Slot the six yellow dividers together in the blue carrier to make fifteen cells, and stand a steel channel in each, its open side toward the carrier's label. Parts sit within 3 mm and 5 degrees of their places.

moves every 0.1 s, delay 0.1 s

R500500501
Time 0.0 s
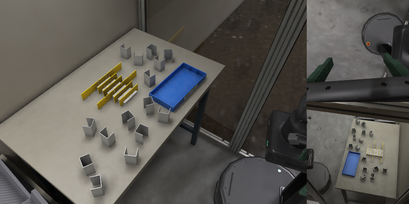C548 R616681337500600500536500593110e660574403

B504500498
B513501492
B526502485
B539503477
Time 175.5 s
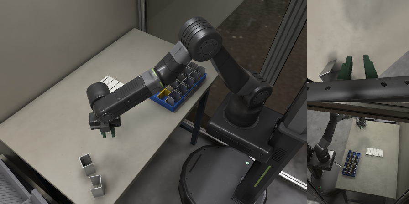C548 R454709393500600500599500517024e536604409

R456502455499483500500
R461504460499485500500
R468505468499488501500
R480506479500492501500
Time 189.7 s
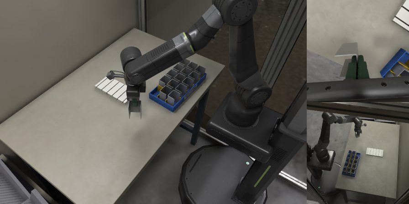C548 R485695428500600499499501600002e561584427

R526501565500467500500
R526501564500467500500
R525502562501468500500
R522504556501472500500
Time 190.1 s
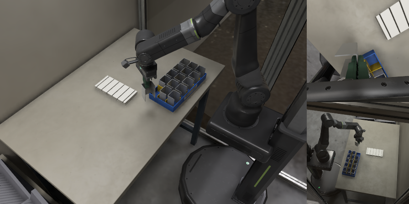C548 R496696455500600499452501587002e567581437

R519506546501477500500
R513507531501484500500
R507507517501491500500
hold
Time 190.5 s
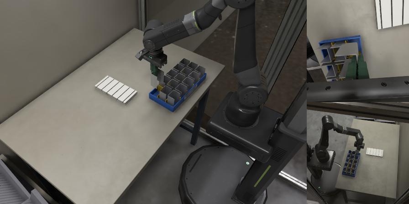C548 R504699475500600500425500566002e568581444

R501501502
R500500500500500500500
hold
hold
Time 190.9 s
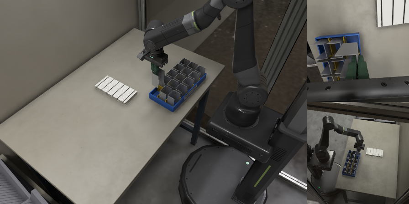C548 R505700477500600500423500564002e567581444

hold
R501505500
R501512500
R501523500
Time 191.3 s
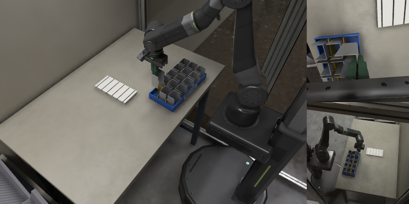C548 R504702477500600500423500564002e567582445

R501531500
R501534500
R501531500
R501524500
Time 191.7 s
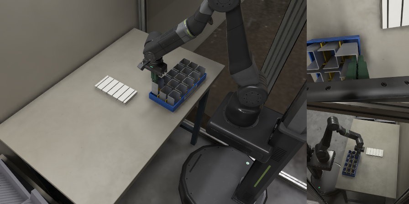C548 R504715477500600500423500564002e558586447

R501518499
R501510499
R501504500500499500522
hold
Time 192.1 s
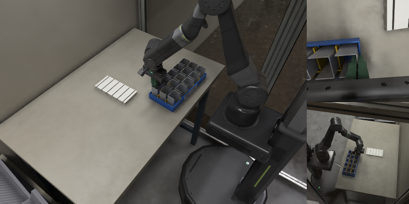C548 R504722476500600500423500564002e552589448

R502500500500500500500
hold
hold
hold
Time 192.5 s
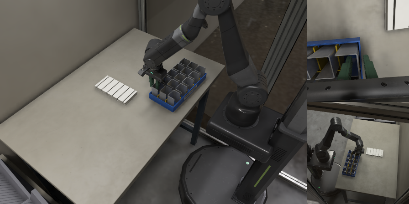C548 R505723477500600500423500563024e552589448

R501498500
R501493500
R501484500500500500540
R501469500500500500540
R501455498500500500540
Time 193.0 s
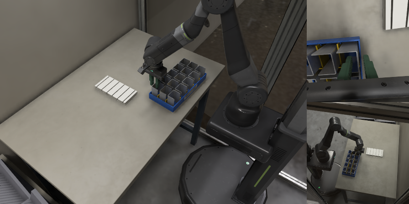C548 R505718477501600500423500563024e554588448

R500444491500498500540
R499439482500495500540
R499447473500492500540
R498460469500492500538
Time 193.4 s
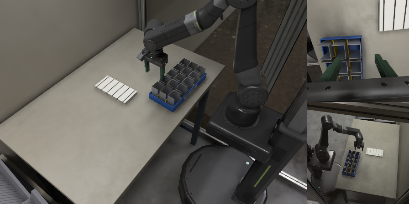C548 R504694471500600500420500559083e570580443

R498475474500493500500
R499486483499495500500
R500495492
hold
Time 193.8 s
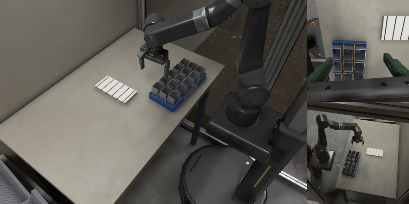C548 R503685462500600500415500552110e578578438

hold
hold
R501499500
hold
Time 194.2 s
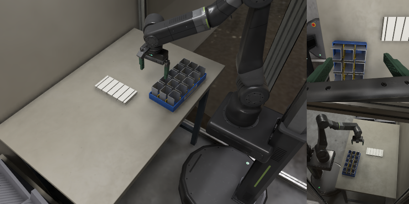C548 R503685462500600500415500552110e578578438

hold
hold
hold
hold
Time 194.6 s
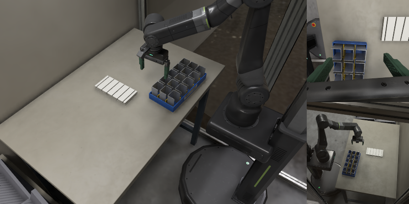C548 R503685462500600500415500552110e578578438

done
